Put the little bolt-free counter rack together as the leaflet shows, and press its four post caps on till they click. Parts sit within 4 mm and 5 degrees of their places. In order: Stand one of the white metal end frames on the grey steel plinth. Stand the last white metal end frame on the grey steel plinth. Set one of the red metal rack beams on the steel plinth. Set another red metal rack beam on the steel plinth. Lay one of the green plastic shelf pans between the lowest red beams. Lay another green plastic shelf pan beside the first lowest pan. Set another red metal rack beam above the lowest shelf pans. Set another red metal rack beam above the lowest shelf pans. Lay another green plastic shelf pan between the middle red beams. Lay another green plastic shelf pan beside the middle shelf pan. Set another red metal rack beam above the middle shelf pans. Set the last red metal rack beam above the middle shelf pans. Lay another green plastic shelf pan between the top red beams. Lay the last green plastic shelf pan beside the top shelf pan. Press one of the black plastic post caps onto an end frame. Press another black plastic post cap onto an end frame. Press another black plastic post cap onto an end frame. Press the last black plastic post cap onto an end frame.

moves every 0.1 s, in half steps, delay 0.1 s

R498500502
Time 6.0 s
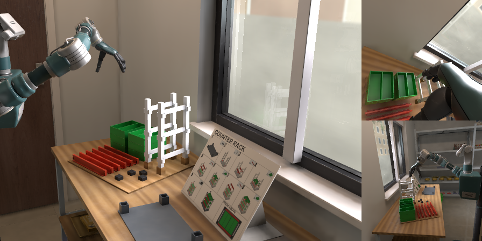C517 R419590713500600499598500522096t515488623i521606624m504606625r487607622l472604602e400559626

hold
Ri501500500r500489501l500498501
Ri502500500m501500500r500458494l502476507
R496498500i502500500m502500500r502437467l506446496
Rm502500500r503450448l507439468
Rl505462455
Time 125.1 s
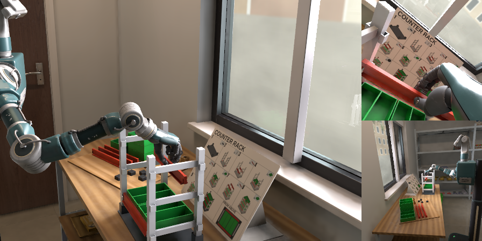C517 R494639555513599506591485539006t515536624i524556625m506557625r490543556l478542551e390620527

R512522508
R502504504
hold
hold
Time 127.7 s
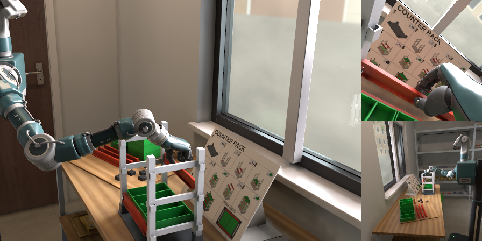C517 R503645560513599505591486539006t515536624i524556625m506557625r490543556l478542551e397622535

hold
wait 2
R498500502
R498502502498500498500
R496506502
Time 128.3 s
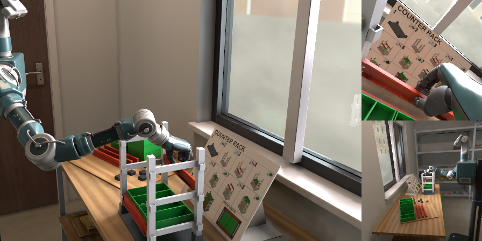C517 R503645560513599505591486540006t515536624i524556625m506557625r490543556l478542551e397621535

R496508502
R496512500
R498514502
R498516502
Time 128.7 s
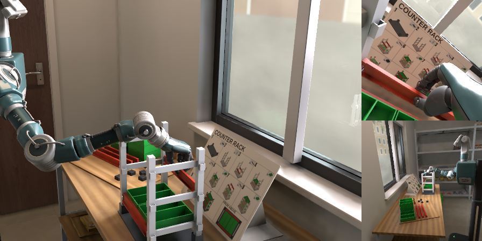C517 R503647559514599505590486540006t515536624i524556625m506557625r490543556l478542551e397622535

R498514502
R496508502
R496502502
hold
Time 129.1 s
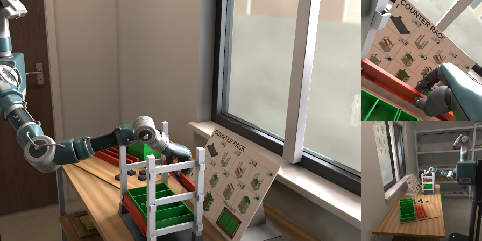C517 R503650560514599505590486540006t515536624i524556625m506557625r490543556l478542551e396623535

hold
Rt502509498i499496499m500497499
R498500502t500499500i500499500m500499500
Ri500501500m500501500
R496498502t500499500i500502500m500502500
R496478500t500499500i500503500m500503500
R496454502t500498500i500503500m500503500
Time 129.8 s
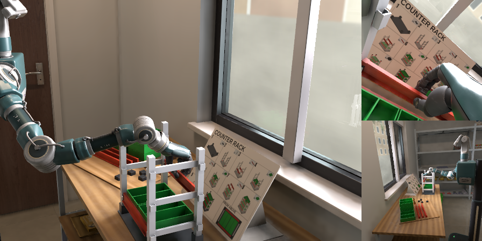C517 R503650560513599505590486540010t515534625i524558626m506559625r490543556l478542551e396623535

R488428508t500496500i500505500m500504500r500499504l500500502
R475416517500498500500l500499503
R453406530498496498500r500498507l501497504
R431406542498494498500l501498505
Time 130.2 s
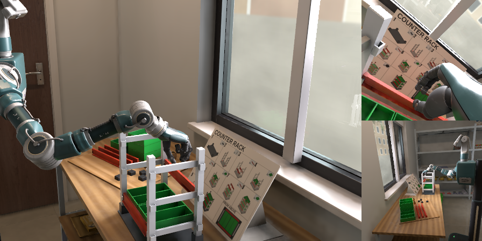C517 R498633563514599504590485541018t515530625i524563626m506563625r490541560l478540554e396619532

R418410551498494498500r500501503l500500503
R416416559500492496500r500500502l500500503
R413430571500492496500r500500502
R411450585498492498500r500499502
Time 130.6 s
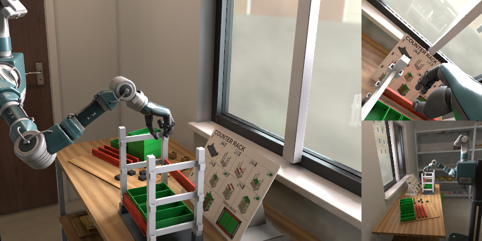C517 R484617572517598504588483545018t515530625i524563626m506563625r490541564l478539558e393616527

R415478597498490498500l500500501
R420506605498490498500
R428534608500490498500
R438550606500492496500
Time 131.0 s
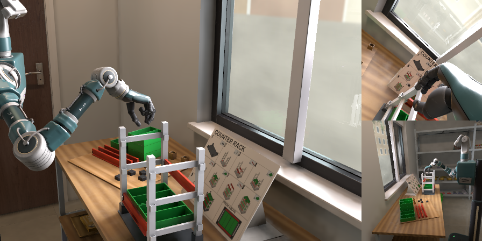C517 R467614592519598504584482551019t515530625i524563626m506563625r490541566l478539559e392618527

R444562606500492496500
R446566604498492498500
R446566604498492498500
R446566602498492496500e494558556
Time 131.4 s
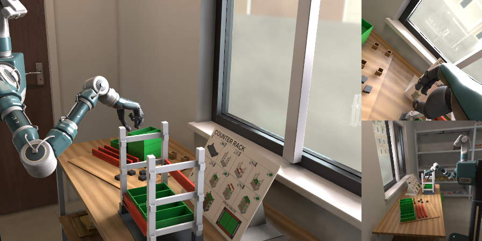C517 R455627613521598504581480555019t515530625i524563626m506563625r490541566l478539559e392627535

R446568602500492496500
R446568602500492496500
R448568602498492496500
R448566602498492496500
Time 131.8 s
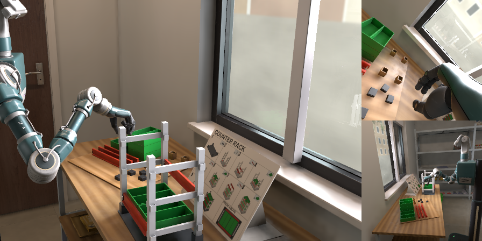C517 R444641634524597505577478560019t515530625i524563626m506563625r490541566l478539559e390639547

R446568602498492496500
R446568602498492496500
R446566602498492496500
R448566602500492496500
